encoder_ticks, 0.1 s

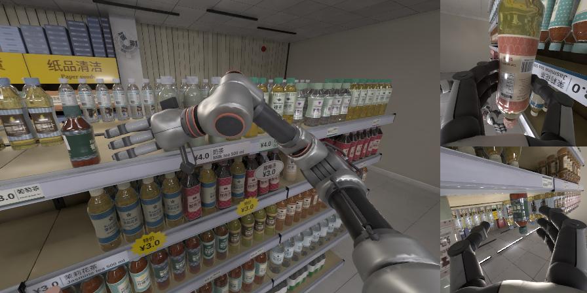R joints 92 41 -50 113 -107 64 126, 557 -51 1526, 68 66 -32, -67 73 8, 85, tips 0 -52 145, 23 51 147, 0 51 146, -23 51 146. L joints 13 60 -44 114 -36 26 -7, 487 154 1145, 36 -92 -16, 93 37 0, 49, tips 0 36 145, 23 -30 146, 0 -31 146, -23 -32 146. Torso joints 879. Base. Camera 133 -44 1649, 83 -44 -35, -47 -88 0
3095,2514,1474,3334,829,2776,3484,85,0,-52,145,23,51,147,0,51,146,-23,51,146,2198,2732,1547,3340,1633,2338,1970,49,0,36,145,23,-30,146,0,-31,146,-23,-32,146,879,0,0,2048

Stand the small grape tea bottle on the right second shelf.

3135,2426,1424,3318,717,2841,3566,86,0,-53,145,23,51,147,0,51,146,-23,51,146,2199,2734,1546,3343,1632,2336,1972,34,0,12,138,23,-17,144,0,-18,144,-23,-19,143,879,0,0,2048
